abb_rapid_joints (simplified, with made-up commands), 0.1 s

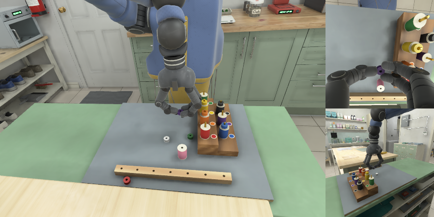R joints 125 9 -109 112 -62 27 95, 603 136 105, -1 5 -100, -17 98 5, 7, tips 0 -17 157, 15 13 160, -15 13 160. Torso joints 482. Camera 1079 272 509, -73 -30 -61, -32 94 -9
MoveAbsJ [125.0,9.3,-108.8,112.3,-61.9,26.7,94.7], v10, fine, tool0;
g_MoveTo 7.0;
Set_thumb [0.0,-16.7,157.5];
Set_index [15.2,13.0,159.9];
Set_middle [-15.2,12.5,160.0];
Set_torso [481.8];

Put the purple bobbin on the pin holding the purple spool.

MoveAbsJ [125.5,6.3,-106.0,110.6,-61.9,28.2,97.5], v300, fine, tool0;
g_MoveTo 0.0;
Set_thumb [0.0,-11.7,154.5];
Set_index [15.2,6.9,156.8];
Set_middle [-15.2,6.5,156.9];
Set_torso [484.0];
